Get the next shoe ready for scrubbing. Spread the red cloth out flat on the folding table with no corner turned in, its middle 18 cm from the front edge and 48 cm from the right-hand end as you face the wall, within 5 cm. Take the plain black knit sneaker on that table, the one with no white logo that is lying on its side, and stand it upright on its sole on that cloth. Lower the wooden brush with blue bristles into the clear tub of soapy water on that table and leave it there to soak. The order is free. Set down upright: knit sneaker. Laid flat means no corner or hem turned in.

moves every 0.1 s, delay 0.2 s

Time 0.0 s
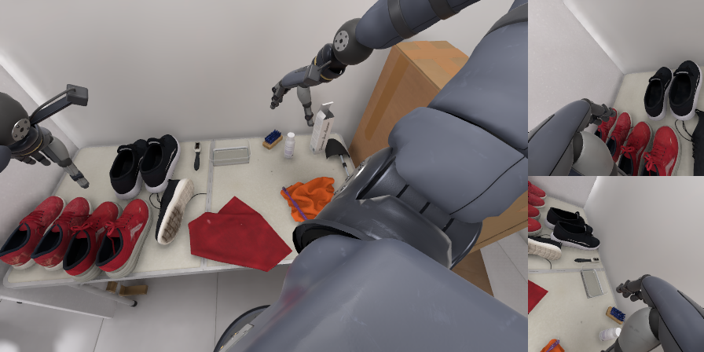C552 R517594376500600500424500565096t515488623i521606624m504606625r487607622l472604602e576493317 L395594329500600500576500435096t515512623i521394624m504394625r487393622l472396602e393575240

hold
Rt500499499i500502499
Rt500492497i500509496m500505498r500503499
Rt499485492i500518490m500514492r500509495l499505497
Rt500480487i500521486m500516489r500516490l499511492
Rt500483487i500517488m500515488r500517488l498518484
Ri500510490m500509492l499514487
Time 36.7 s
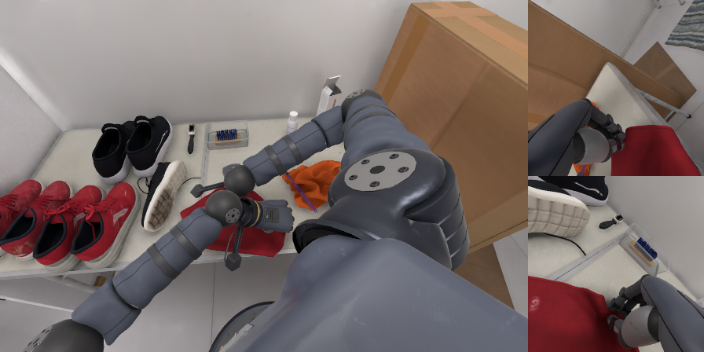C552 R473649355501600504472496596000t517546621i526558626m503556624r488552622l472554610e553576355 L507643318508595531400507503000t514453624i522442627m505452625r488454622l472451609e425603250

R492467505m501492497 L490478498e484482505
R492467505i495480492 L490478498e483479506
R492471504i498479491 L492481498e487484504
R496484502t505523487 L495489498
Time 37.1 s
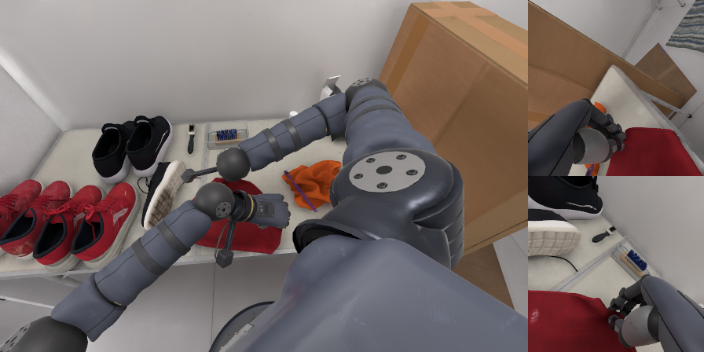C552 R470635357501600504472496596000t514547621i520559626m503556624r488551622l472553610e552571357 L503634318508595532400507503000t514453624i522442627m505452625r488454622l472451609e419597252

R499495501t505524487i501478491m501491496r500499500l501499500
hold
hold
R500500500
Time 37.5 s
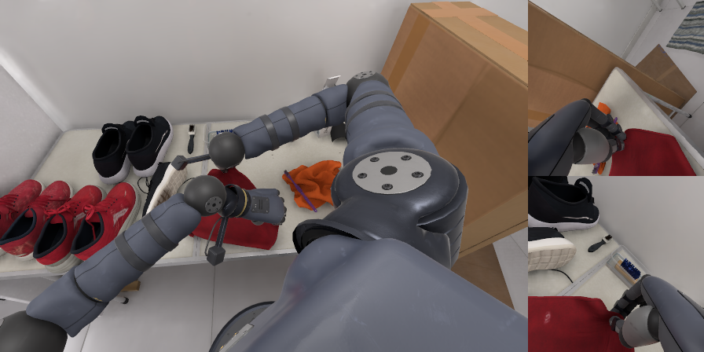C552 R469631358501600504472496596000t513546621i517559626m502556624r488551622l473552610e552569357 L502631317508595531400507503000t514453624i522442627m505452625r488454622l472451609e417595252

hold
hold
L501500499
hold
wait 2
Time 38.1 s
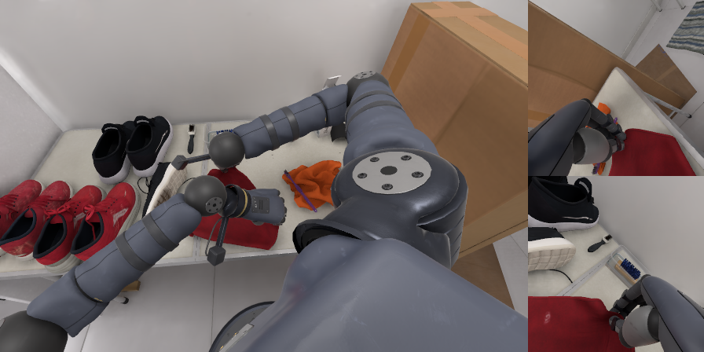C552 R469631358501600504472496596000t513546621i517559626m503556624r488550622l473552610e552570357 L502631317508595531400507503000t514453624i522442627m505452625r488454622l472451609e418595252

hold
R498497500500501501500 L498497500
R493485504498506503500 L486484500501503500500e486484501
R486471508497512506500 L472470499502507501500e472463503
R482463511496515507500 L465462499502509501500e467455501
R482462510496516507500 L465461498502508501500e470455498
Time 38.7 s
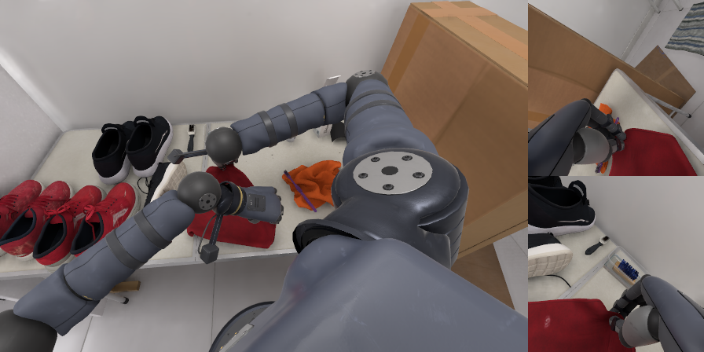C552 R465623360495600501483498599000t513546621i517559626m503556624r488550622l473552610e550568358 L495623317509594533401506510000t515453624i522442627m505452624r488454622l472451609e412588252

R484462510496516507500 L466461499502508501500e476465494
R484463510497516508500 L466462499502508501500e481475492
R482466509497515507500 L465465499502508501500
R481469507497514506500 L463468499502508501500
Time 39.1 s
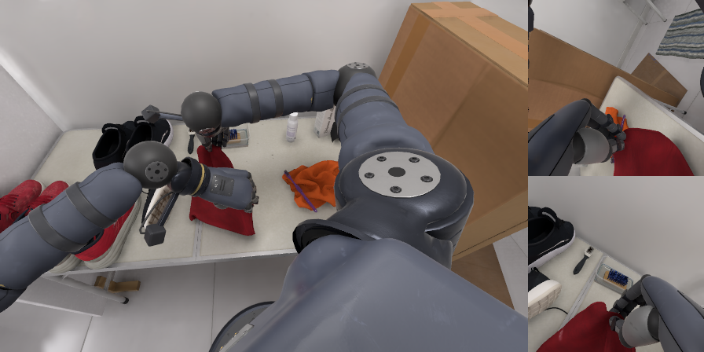C552 R459609364486599498504502600000t513546621i517559626m503556624r488550622l473552610e543565360 L482608317512593535402505520000t515453624i522442627m505452624r488454622l472451609e401572250

R480472506497513506500 L461471499502507501500
R480475504497512506500 L460474498502506501500
R479476503498511505500e476490502 L461476498502505501500
R479477503498510505500e478481502 L460477498501505501500
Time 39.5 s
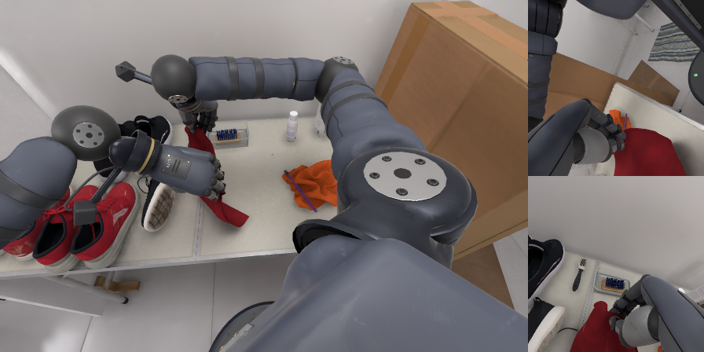C552 R450597367476597497523508597000t513546621i517559626m503556624r488550622l473552610e533564361 L466595316515592537405503531000t515453624i522442627m505452624r488454622l472451609e395567245

R479477503498510505500e478477501 L459477498501506501500
R479478503498511505500e479476500 L459477498501506501500
R479478502498511506500e480473499 L460477498502506501500e495490496
R481479502498510505500e483473498 L463479498502505501500e494488494
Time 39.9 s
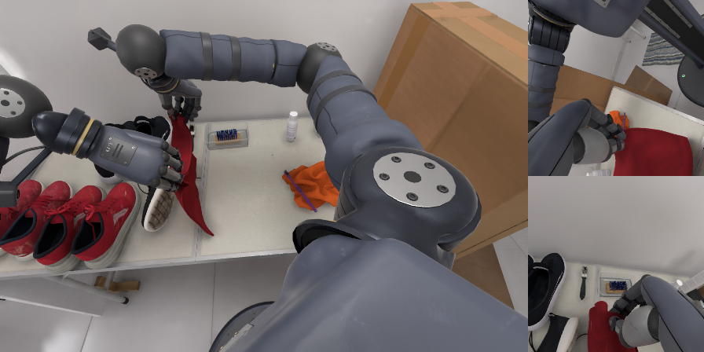C552 R440587368468595499539514591000t513546621i517559626m503556625r488550622l473552610e523556362 L447585315517591538408501539000t515453624i522442627m505452624r488454622l472451609e391563241

R488486501498506503500e489483498 L477487499e496488497
L492494500500501501500e499493500
L500500500e501500502
hold
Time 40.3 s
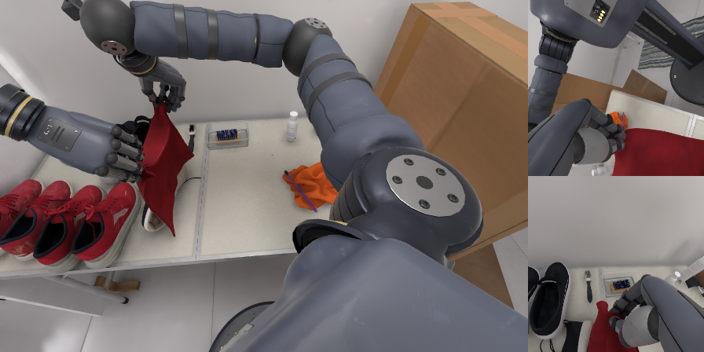C552 R435581369464593499545518588000t513546621i517559626m503556625r488550622l473552610e518548361 L439579315518591538410500543000t515453624i522442627m505452624r488454622l472451609e389558240

hold
hold
hold
hold
